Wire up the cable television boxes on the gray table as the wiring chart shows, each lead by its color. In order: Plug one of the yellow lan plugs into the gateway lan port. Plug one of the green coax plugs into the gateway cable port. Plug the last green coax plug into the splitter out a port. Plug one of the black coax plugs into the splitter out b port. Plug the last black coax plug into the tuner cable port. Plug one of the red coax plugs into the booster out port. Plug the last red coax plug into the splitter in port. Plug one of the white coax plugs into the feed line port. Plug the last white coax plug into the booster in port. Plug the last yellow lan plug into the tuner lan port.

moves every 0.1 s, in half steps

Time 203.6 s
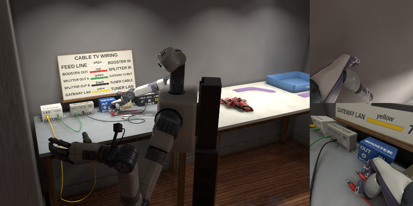C521 R423711746466589469430498571012t517528606i518566608m506544574r490540566l479539559e530641722 L428615469437498578577509563096t515512623i521394624m504394625r487393622l472396602e481696478

Rt500505500i500498500
Ri500496500
Ri500495500
Ri500496500
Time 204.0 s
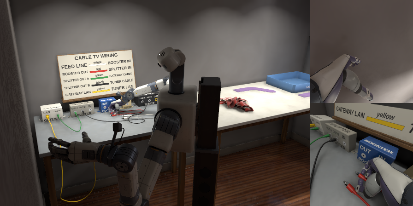C521 R422712747467589469430499572005t517532606i518560607m506544574r490540566l479539559e529641722 L427615470437498578577509563096t515512623i521394624m504394625r487393622l472396602e481696478

Rt500500501i500496501
Rt500499500i500498499
Rt501502498i501496497m500500497r500500497l500501498
Rt501506497i501494496l501500497
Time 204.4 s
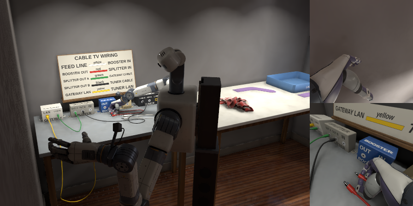C521 R422712747467589470431499573003t518533605i519558607m506544572r490540565l479539558e529642722 L427615470437498578577509563096t515512623i521394624m504394625r487393622l472396602e481696478

Rm500500497l501500497
Rt500507498i501493498m500500497r500500497l501501497
Rm500500497l501500498
Ri501493497m500500497r500500497l500500498
